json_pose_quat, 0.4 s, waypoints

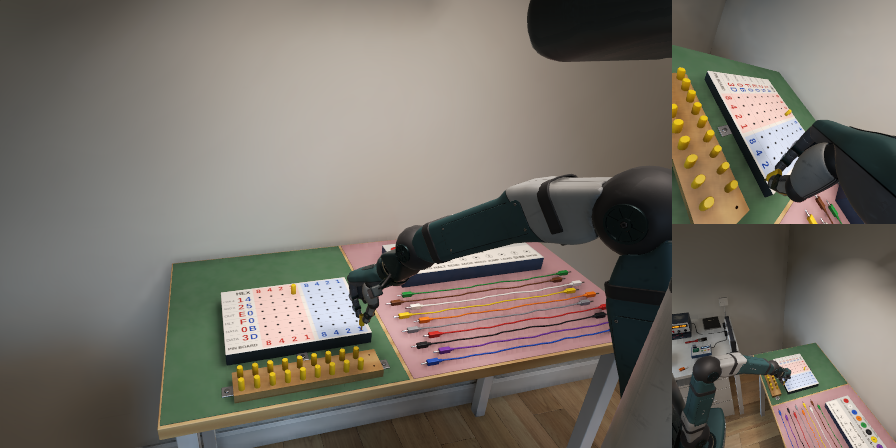R 491 311 97, 0 0 -100, 83 56 0, 0, tips 15 35 124, 16 56 126, 6 44 68. Camera -274 411 692, 89 -5 -45, -4 -100 3
{"arm": {"position": [0.491, 0.311, 0.097], "rotation": [0.000, 0.468, 0.884, 0.000], "gripper": 0.000, "thumb": [0.015, 0.035, 0.124], "index": [0.016, 0.056, 0.126], "middle": [0.006, 0.044, 0.068]}}

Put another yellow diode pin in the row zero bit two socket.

{"arm": {"position": [0.565, 0.346, 0.099], "rotation": [0.000, 0.475, 0.880, 0.000], "thumb": [0.016, 0.049, 0.119], "index": [0.018, 0.043, 0.120], "middle": [0.006, 0.044, 0.065]}}
